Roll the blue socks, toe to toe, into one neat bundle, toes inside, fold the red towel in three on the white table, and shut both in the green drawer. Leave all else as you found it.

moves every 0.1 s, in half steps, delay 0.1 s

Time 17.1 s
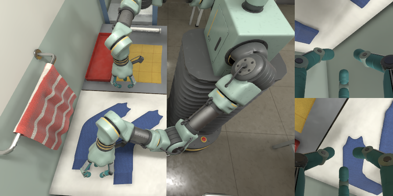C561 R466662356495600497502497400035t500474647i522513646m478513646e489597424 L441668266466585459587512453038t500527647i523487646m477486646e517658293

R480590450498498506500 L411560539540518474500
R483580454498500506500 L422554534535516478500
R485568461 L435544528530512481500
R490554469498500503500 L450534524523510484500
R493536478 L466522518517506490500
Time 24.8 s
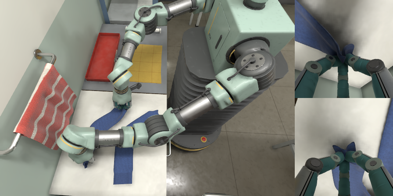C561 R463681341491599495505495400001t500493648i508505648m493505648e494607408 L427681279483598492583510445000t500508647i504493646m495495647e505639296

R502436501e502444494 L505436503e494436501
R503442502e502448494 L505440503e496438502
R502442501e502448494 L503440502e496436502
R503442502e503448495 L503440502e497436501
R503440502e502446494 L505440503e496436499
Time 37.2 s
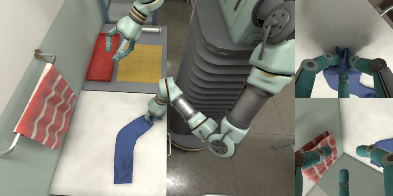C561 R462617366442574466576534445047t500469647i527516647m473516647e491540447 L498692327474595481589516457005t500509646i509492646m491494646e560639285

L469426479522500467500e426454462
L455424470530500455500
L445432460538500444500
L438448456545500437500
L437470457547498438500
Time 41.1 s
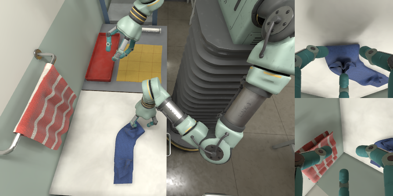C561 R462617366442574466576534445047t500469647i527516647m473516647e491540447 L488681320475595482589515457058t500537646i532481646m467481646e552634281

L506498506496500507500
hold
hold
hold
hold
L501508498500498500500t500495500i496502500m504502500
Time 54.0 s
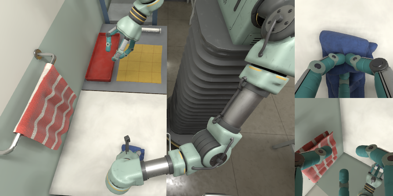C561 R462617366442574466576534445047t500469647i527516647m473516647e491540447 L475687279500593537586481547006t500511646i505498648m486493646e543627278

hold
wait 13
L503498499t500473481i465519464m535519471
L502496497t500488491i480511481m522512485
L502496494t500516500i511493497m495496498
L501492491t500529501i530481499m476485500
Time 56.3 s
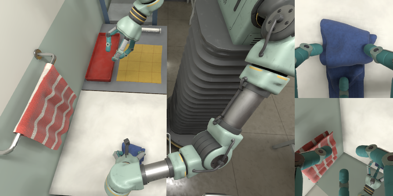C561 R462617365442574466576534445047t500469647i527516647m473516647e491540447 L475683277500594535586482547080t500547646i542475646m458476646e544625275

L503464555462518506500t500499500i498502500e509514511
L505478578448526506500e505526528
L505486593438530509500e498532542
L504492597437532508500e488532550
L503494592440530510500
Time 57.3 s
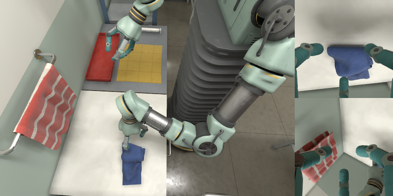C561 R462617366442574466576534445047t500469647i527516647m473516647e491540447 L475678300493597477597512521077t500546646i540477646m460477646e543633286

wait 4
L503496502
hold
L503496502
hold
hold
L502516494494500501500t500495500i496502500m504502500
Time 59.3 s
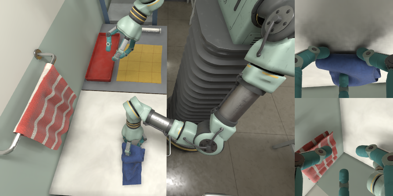C561 R462617366442574466576534445047t500469647i527516647m473516647e491540447 L475692292488590459596521519050t500531646i529483646m470483646e547636288

L499502494488500504500t500496500i497502500m504503500
L501502496488500504500t500496500i497502500m504502500
L502502494488500504500i497502501m504502501
L502502494488500504500t500497501m504502500
L502502494489500502500t500497501i497502501m504503500
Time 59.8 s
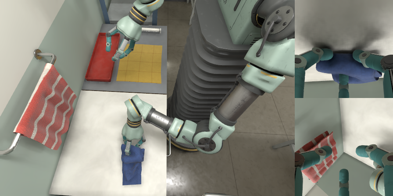C561 R462617366442574466576534445047t500469647i527516647m473516647e491540447 L474692291485586451595525517038t500525646i524486646m475486647e547636289

L502502494489500502500t500497501i497503501m505503500
L502502494489498502500t500496501i497503501m505503500
L502502494491498503500t500496500i497503500m505503499
L502504494493500503500t500495500i496503500m506503499
L502504494494500501500t500495500i496503500m506503499
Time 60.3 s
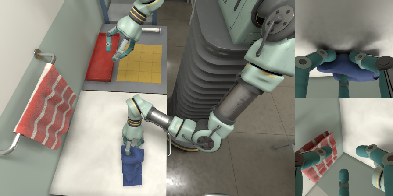C561 R462617366442574466576534445047t500469647i527516647m473516647e491540447 L474692289484582446595528515026t500518646i518489646m480489647e546637290

L502502494497500501500t500496500
L502502494t500496500i497503500m505503499
Lt500496500i496503500m506504499
L502504494t500495500i496503500m502502499
Lt500495500i496503500
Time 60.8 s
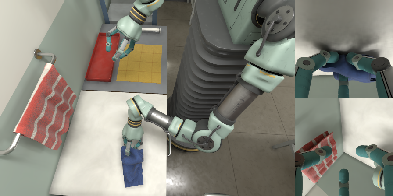C561 R462617366442574466576534445047t500469647i527516647m473516647e491540447 L474693288484582444595529515018t500513647i514491647m482489648e546637290

Lt500500499i496503500
L504500498501498498500t500501500i496504500
L513490509506492499500i495504500
L523474523514484497500i495504499
L535454541532474495500i494505499
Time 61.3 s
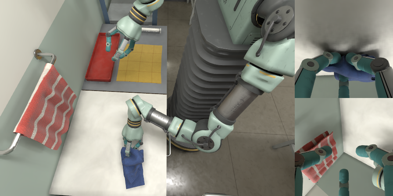C561 R462617366442574466576534445047t500469647i527516647m473516647e491540447 L475692289486583446594528518017t500514647i511493648m480489648e547637290

L543434551551466493500i493505498e515524539
L546428553569464491500i493504498e516524540
L545430547580466492500t500499499i492504498e514516526
L534444532589472493500i493504498e514494476
L525458517594478496500i493504498e520472431
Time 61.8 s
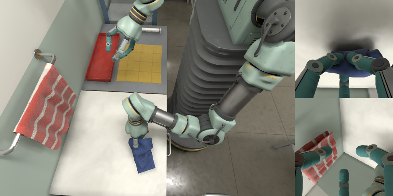C561 R462617366442574466576534445047t500469647i527516647m473516647e491540447 L484680300499599487588507548014t500515647i507496648m480489648e551641295

L514472500597484500500t500487494i484509489m517509492
L512484486598488501500t500476487i472516476m530516481
L507500471593492505500t500469479i464521462m538521469e512488472
L505514457580496506500m536520471e495492487
L504530447554498505500i465521463m535519472e482492498
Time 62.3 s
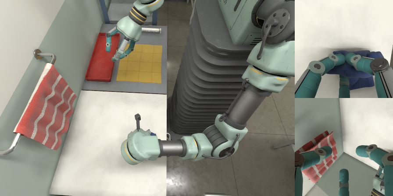C561 R462617365442574466576534445047t500469647i527516647m473516647e491540447 L486678298497587550584475548007t500512646i504497647m484492645e555637284

L506538441525498502500m535519473e476492500
L506536448502500501500
L505526460490500500500
L504514476488500499500
L503504488
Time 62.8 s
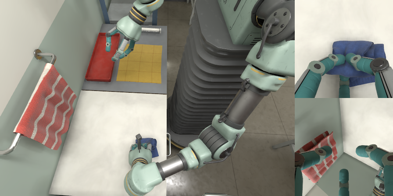C561 R462617366442574466576534445047t500469647i527516647m473516647e491540447 L486685288496582557584472546007t500511646i504497647m484492645e553636284

hold
hold
hold
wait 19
R498498499 Lt500474483i468519468m532517476
R492500494499500502500 L503498499t500490492i485509485m519509489
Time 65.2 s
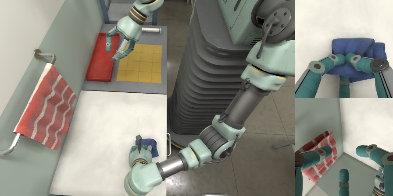C561 R462617366442574466576534445047t500469647i527516647m473516647e491540447 L486685288496583555584472547007t500511646i504497647m484492645e553636284

R481504485499500504500 L502496494t500510499i511494497m499498499
R471506478500500507500 L501494491t500519501i522488500m490493502
R464508471500500510500 L501484491t500521502i523485501m488492502
R461508469500500510500e494522467 L500470493t500518501i520487501m489492501
R461508469500500510500e495520465 L494450494499496502500t500507500i507495500m495497500
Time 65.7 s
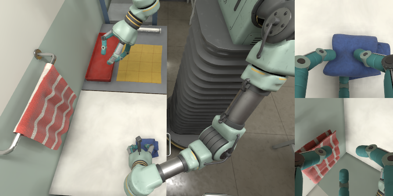C561 R456619361439571466574538445047t500469647i527516647m473516647e490543443 L486684286496583555584472547047t500533646i527485646m473485647e553635283

R460508470500500510500e496520463 L486432495497488501500t500499500i501500500m499500500
R461510469500500510500e496524463 L463416497495474504500t500492499i491505498m510506497
R459510468500500510500e496526463 L441404498492458504500t500482494i478513491m523513490
R459508468500500510500e497526462 L415394500492444509500t500497499i496502499m504502499
R458508469500500510500e497528464 L401388500489434509500t500504502i506497503m493496503
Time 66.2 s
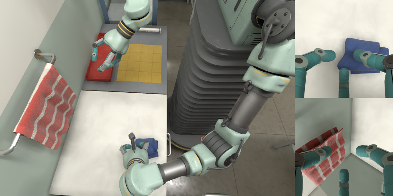C561 R447621354434568467572543445047t500469647i527516647m473516647e489547435 L477668285484585550573476564021t500522643i515491642m486492641e552632278

R458510469500500510500e499528463 L393386500492432512500i512493505
R458510469499500512500e500528461 L392386499497432515500
R459508468499500512500e501528460 L389392497508440520500
R459508468500500510500 L385398492520450528500
R460508466500500510500 L381406490530458537500e423488549
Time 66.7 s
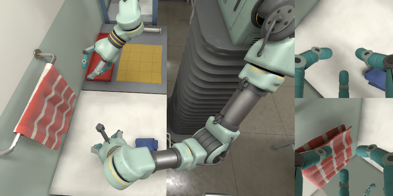C561 R438624347430563467569548445047t500469647i527516647m473516647e489552428 L454647284456582537541481589045t500531647i527485646m474485647e541629281

R459508468499500509500 L379410486537466545500e424488555
R461508469499500509500 L382416488539470546500e425486558
R463506473499500509500 L390422488537472545500
R471504478500500507500 L411436493531478536500
R480502484500500507500 L436450495523482527500
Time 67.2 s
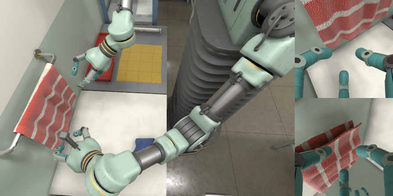C561 R429626340426559467566552445047t500469647i527516647m473516647e490558421 L429630281427554543529468590045t500531647i527485646m474485647e527626291

L463470497513490516500
hold
L497492501502498504500
hold
hold
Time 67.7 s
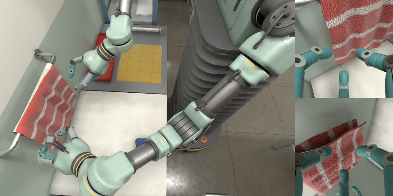C561 R428626339425557467565553445047t500469647i527516647m473516647e490559419 L424626280422546542527464589045t500531647i527485646m474485647e525625293

L503496502
hold
R501498503
R492498504 L493496503
R479498505 L479496503
R464496507 L460494502
R450498510 L446496502
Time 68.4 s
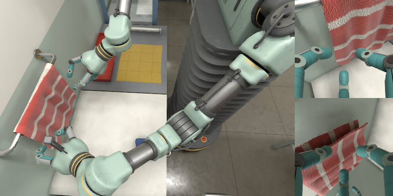C561 R425626339425557467565553445047t500469647i527516647m473516647e490561419 L421626280422546542527464589045t500531647i527485646m474485647e522623293

R446498509 L441496501
R451498508 L447496503
R467496502 L465496505
R485494494 L483494510
R497496486 L497496519
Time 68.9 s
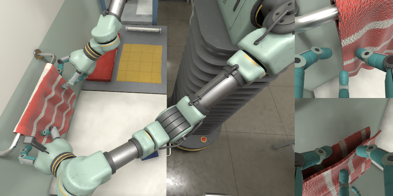C561 R415626340425557467565553445047t500469647i527516647m473516647e491564417 L411626280422546543527464589045t500531647i527485646m474485647e515616293

R502496479e509510465 L504494527
R501498477e511510459 L506496531
R502496475 L506496531
R502496479 L504496527
R503498485 L503496521e493502517
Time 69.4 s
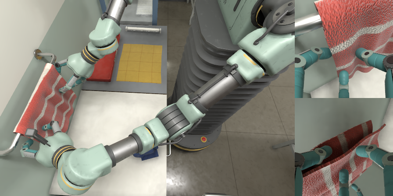C561 R415626335425557467565553445047t500469647i527516647m473516647e492565411 L411626285422546542527464589045t500531647i527485646m474485647e516618296

R503498492
L503496509
hold
hold
hold
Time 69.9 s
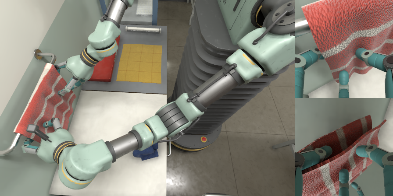C561 R415626333425557467565553445047t500469647i527516647m473516647e493565410 L411626287422546542527464589045t500531647i527485646m474485647e515619298

hold
hold
R506496506
hold
hold
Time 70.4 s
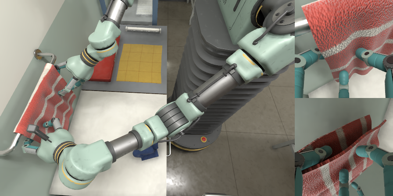C561 R415626333425557467565553445047t500469647i527516647m473516647e493565410 L411626287422546542527464589045t500531647i527485646m474485647e515619298

hold
hold
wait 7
Rt500502500m501499500 Lt500499500m501501500
R503496502t500506500i496498500m505497500 L502494504t500495500i496502500m505503500
hold
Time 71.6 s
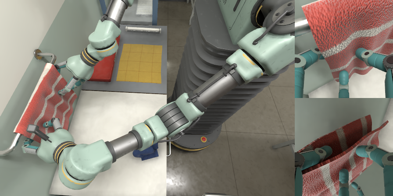C561 R415626334425557467565553445045t500470647i527515647m473516647e493565410 L411626287422546542527464589045t500530647i527485646m474485647e515619298

Rt500506500i496498500m505497500 Lt500495500i496502500m505503500
Rt500506500i496498500m505497500 Lt500495500i496502500m505503500
Rt500506500i496498500m505497500 Lt500495500i496502500m505503500
Rt500506500i496498500m505497500 Lt500495500i496502500m505503500
Rt500506500i496498500m505497500 Lt500495500i496502500m505503500
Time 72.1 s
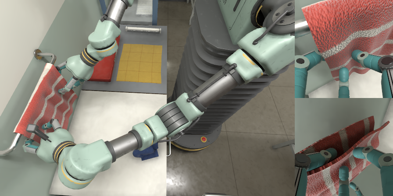C561 R415626333425557467565553445029t500480647i521512647m481511647e493565410 L411626287422546542527464589029t500522647i521488647m481490647e515619298

Rt500506500i496498500m505497500 Lt500495500i496503500m505503500
R503496502t500506500i496497500m505497500 L502496504t500495500i496503500m505503500
Rt500506499i496497500m506497499 Lt500495500i496503500m505503500
Rt500506500i496497500m506497499 Lt500495500i496502500m505503500
Rt500505500i495498500m505497500 Lt500495500i496502500m506503499
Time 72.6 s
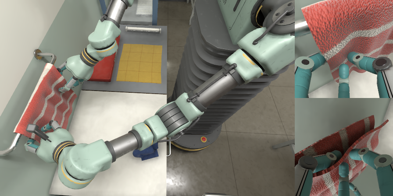C561 R415626333425557467565553445013t500489647i516509647m488507647e493565410 L411626287422546542527464589014t500514647i516491647m488493647e515619298

R503498502t500505500i495498500m504497500 Lt500495500i495502500m506503499
Rt500506500i495497500m505497500 Lt500495500i495503500m505503500
Rt500507499i495497500m506496499 L502496504t500495500i495503500m505503500
R503496502t500504498i495497499m507495498 Lt500494499i494503499m505503499
Rt500502498i493496499m503497498 L502494504t500493499i493504499m507503499
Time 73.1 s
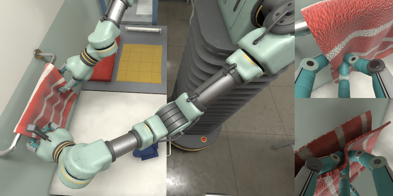C561 R415626333425557467565553445006t500492649i512507648m491507649e493566409 L411626287422546542527464589004t500508648i512493648m493497648e515619298

R505494503i493495499 L505494503t500493499i497502498
R512490503t500504498i497498498m505496497 L511488502t500496498i494503497m505502497
R520482506t500516492i484490489m519488488 L520484499t500484491i479512487m520511486
R536472507t500527483i471483475m531481475 L535472495t500474482i466520474m532519471
R551464510t500533476i463478464m538477463 L551462493t500467476i459524463m539523460
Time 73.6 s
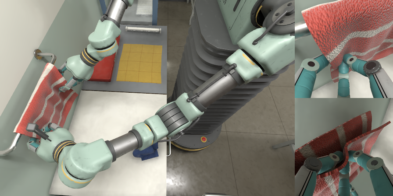C561 R416625333425557467565553445003t500492648i509507648m492506648e492563411 L412625287422546542527464589001t500506648i512493648m495497648e516620298

R569458515499500497500 L567456494
R581456523499500494500 L581454502499500497500t500468476
R594460532500500490500e494434544 L593460517499500494500e546532483
R601466544499500487500e496434548 L602466531500500490500e552534484
R604474553500500483500e497438554 L607474546501500488500
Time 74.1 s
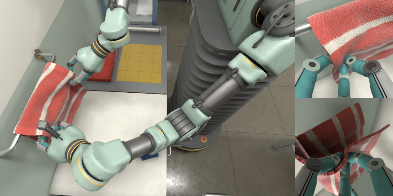C561 R430617337427559466566551445001t500493647i508507647m494506647e491551420 L426617287422547542526464590000t500505648i511493648m495497648e525626294

R608478558499500480500e498446559 L609478552499502487500
R607480560500500478500e501452556 L612482556499502487500
R608482561500500478500e502456557 L613482555500502486500
R608482561500500478500e505458554 L613482555500500486500
R607482560500500478500e506464552 L611482554500500486500
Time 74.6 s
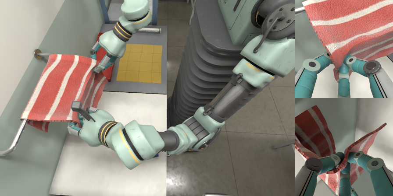C561 R452614348435568466573541445001t500493647i508507647m494506647e491540431 L448614297427554541523462590000t500505648i511493648m495498648e540632288

R601484558499502480500e506468552 L604486553500500486500
R586492556500502483500e505480547 L589492551501502488500
R552504545499500487500e501496537 L552504540501500491500
R511518534 L513518531
R470534523 L470532519499500497500
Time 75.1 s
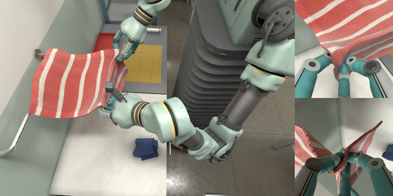C561 R469613358444575466577532445001t500494647i508507647m494506647e492536440 L466613307431560541520461590000t500505648i511493648m495498648e549633282

R439546515500500500500 L440544510500500500500
R426550510501500503500 L426548506e454522575
R424548509501502506500 L425546504499500504500
R438538509e492540497 L439538505
R457528507501500506500 L456526504
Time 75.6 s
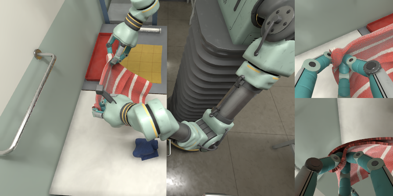C561 R457622360444575466577532445001t500494647i508507647m494506647e489545443 L454622309431559542521460590000t500505648i511493648m495498648e542637294

R475516505 L477514501
hold
L498498499
hold
hold
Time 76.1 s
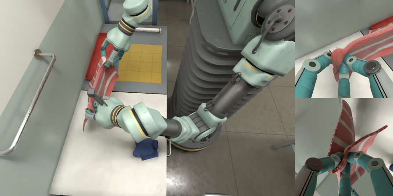C561 R452625360443574466576534445001t500494647i508507647m494506647e489547442 L449625309431559542521461590000t500505648i511493648m495498648e540638297

hold
hold
hold
hold
hold
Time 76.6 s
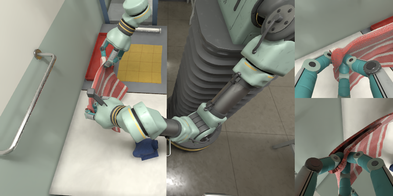C561 R452625361443574466576534445001t500494647i508507647m494506647e489547442 L449625309431559542521461590000t500505648i511493648m495498648e540638297

hold
hold
hold
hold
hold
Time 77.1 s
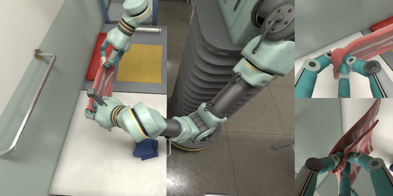C561 R452625360443574466576534445001t500494647i508507647m494506647e489547442 L449625309431559542521461590000t500505648i511493648m495498648e540638297

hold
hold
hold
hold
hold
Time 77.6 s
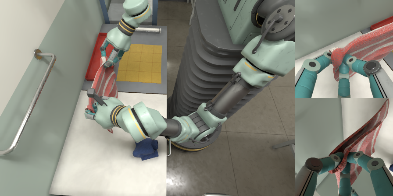C561 R452625360443574466576534445001t500494647i508508647m494506647e489547442 L449625309431559542521461590000t500505648i511493648m495498648e540638297

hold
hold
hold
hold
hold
